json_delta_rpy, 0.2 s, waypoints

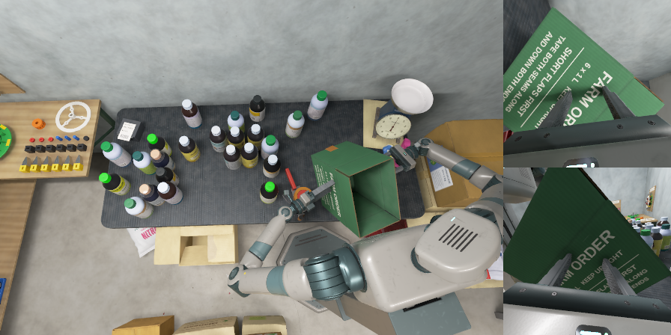R 406 -257 1028, -14 98 -16, 95 9 -30, 76. L 391 -13 1033, 27 -96 -4, 16 0 99, 75. Base. Camera 171 417 2279, 32 -7 -95, -28 -96 -2

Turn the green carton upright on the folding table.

{"right": {"position": {"x": 15.3, "y": 11.6, "z": -12.2}, "rotation": {"roll": -1.1, "pitch": 12.1, "yaw": 0.9}}, "left": {"position": {"x": 21.2, "y": -7.4, "z": -13.5}, "rotation": {"roll": -1.7, "pitch": 12.0, "yaw": 0.3}}, "base": {"forward": 0.1, "left": 0.2, "turn_left": 0.0}}
